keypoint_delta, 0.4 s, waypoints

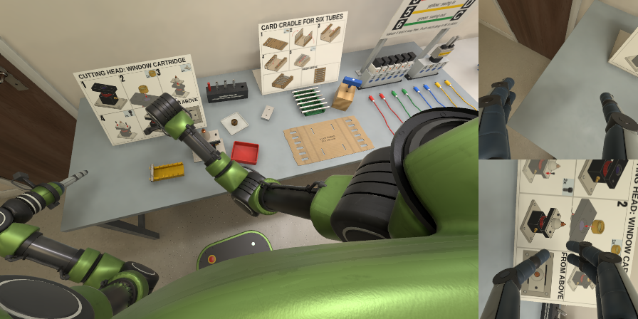R -291 607 498, -47 52 71, -29 -85 44, 25, tips 0 -22 145, 12 20 147, -12 20 147. L -593 633 220, -40 77 50, 77 -2 64, 126, tips 0 75 145, 12 -74 147, -12 -74 147. Base. Camera 755, 0 89 45, 100 0 0

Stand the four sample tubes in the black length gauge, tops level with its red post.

R456519435495503491542525508t500500500i500500500m500499499 L500500500500500500500500500 B500500500
